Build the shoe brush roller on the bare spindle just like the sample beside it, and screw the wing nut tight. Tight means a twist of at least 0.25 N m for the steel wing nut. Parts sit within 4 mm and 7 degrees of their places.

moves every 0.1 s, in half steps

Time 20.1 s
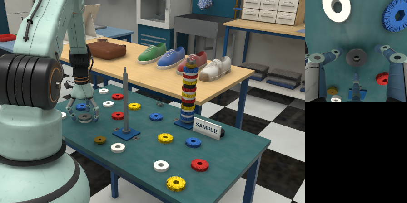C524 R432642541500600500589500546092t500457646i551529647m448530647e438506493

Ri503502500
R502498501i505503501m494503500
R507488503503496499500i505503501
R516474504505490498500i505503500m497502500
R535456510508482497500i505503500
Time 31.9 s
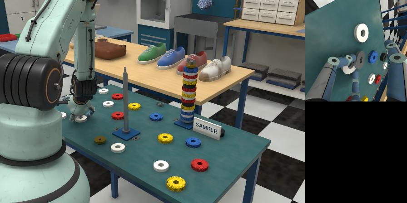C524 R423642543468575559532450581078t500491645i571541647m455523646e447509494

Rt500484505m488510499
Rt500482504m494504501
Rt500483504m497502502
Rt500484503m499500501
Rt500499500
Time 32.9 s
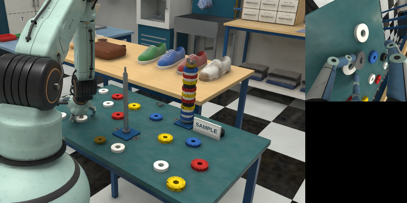C524 R423642543468575558532450581091t500491645i571541647m441534647e447509494

Rt500494502
R495500502t500495501
R486500507
R479500515t500499500
R479500524m499500500
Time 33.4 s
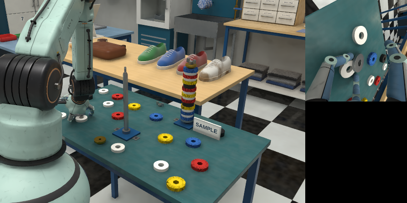C524 R420642544468575559532450581095t500484647i571541647m441534647e445509494

R485500522
hold
hold
R500500500
hold
Rm511493501
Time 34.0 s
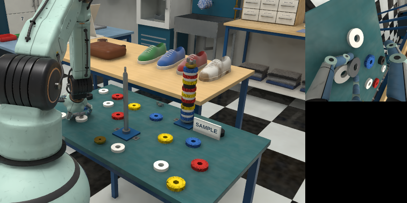C524 R418642547468575558532450581095t500484647i571541647m441534647e443509495

Rm513493501
Rm512493501
Rm511494500
Rt500502500m512492500
Rt500503499m513491499
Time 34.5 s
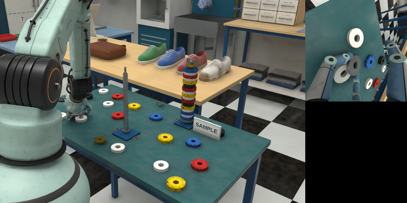C524 R418642547468575559532450581087t500482648i571541647m453528648e443509495

Rt500506498m514490499
Rt500508496m514489499
Rt500510495m514488499
Rt500512494m513487499
Rt500498501m499501498
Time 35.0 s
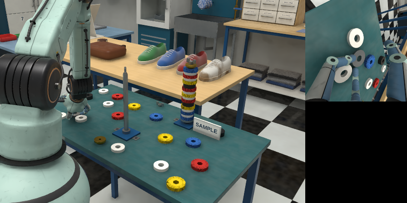C524 R418642547468575558532450581070t500492643i571541647m465517647e443509495

hold
Rm494506500
R500492500t500472502i469482500m500501500
R500478500t500475501
R506458507498498499500t500476499
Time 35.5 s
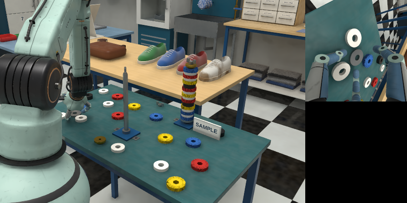C524 R418639547468575558532451581074t500462648i544525648m460523646e443507493

R516432519493494495500
R523426529490490494500
R526444532488486493500
R529464536486486492500
R529472536487486490500
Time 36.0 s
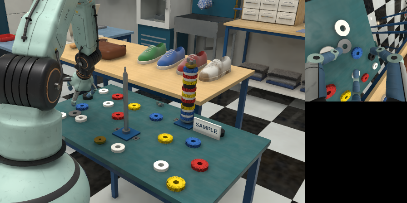C524 R424624555467582547520458588077t500454647i540523647m460523646e445496485

R522482531486488488500
R516492524484492487500
R511498522482494486500
R505504515476498484500
R497514507473504480500
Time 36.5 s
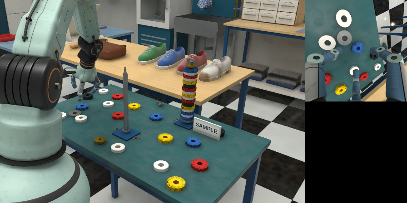C524 R427623560476593529510473596077t500454647i540523647m460523646e444497486

R491522501473512480500
R484528496473518480500
R479534489473522480500
R474538485475524483500
R476536486479520487500
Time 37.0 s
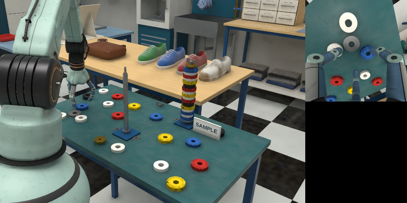C524 R423632557496600507524494597077t500454647i540523647m460523646e435505493

R479532487484516491500
R483526489490510494500
R489518491493506497500
R492510494496502498500
R496504498498500499500
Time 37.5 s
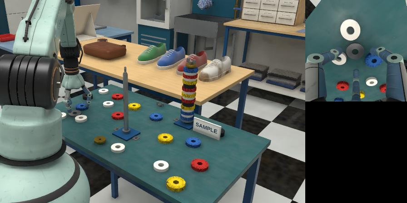C524 R419637555500600500530500595077t500454647i540523647m460523646e431510496

hold
hold
R499508497
R498516495
R496526494
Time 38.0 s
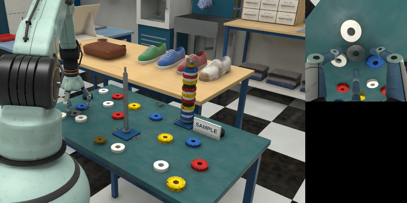C524 R419639554500600500530500595077t500454647i540523647m460523646e430512497

R496532494
R497528497
R499520497
R500510500
hold
hold
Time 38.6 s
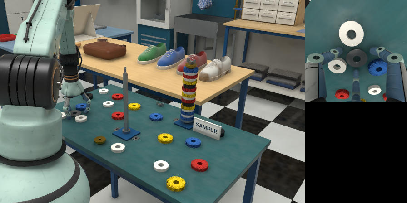C524 R419645553500600500530500595076t500454647i540523647m460523646e430515498

Rt500512500i490494500m510494500
hold
Rt500512500i489494500m510494500
Rt500501500i496498500m503498500
Rt500506498i493496498m507496498
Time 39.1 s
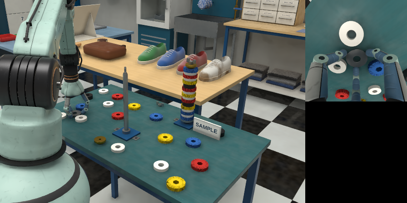C524 R419645553500600500530500595054t500465647i531517647m470517646e430515498

Rt500511497i487493496m512493496
Rt500514497i484491495m515491495
Rm514492495
Rt500511497
hold
Rm514493495
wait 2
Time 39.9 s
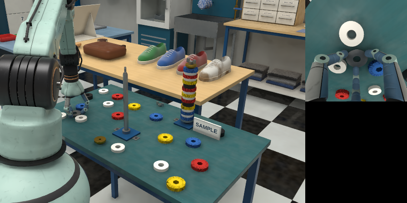C524 R419645553500600500530500595048t500469646i528516646m472516646e430515499

R503492499
R503478497
R513454490
R523442481
R537444468
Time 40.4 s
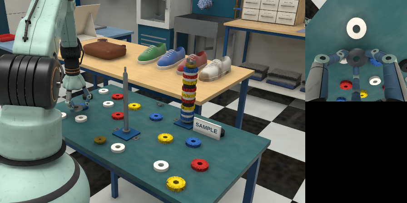C524 R422635550500600500530500595048t500469646i528516646m472516646e432508495

R545456458
R540472465
R530482475
R517490485
R509494493
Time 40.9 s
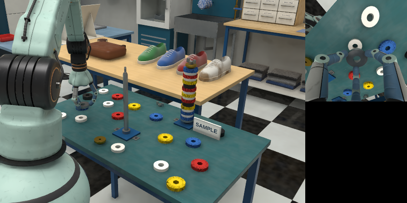C524 R431629543500600500530500595048t500469646i528516646m472516646e437499488

R504498495
hold
hold
hold
R496510498
R491522496
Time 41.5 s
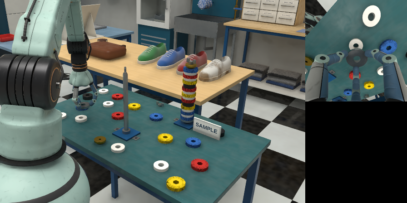C524 R431630543500600500530500595048t500469646i528516646m472516646e437499488

R486542492
R484554491
R487548495
R494532498m514494496
R499514497
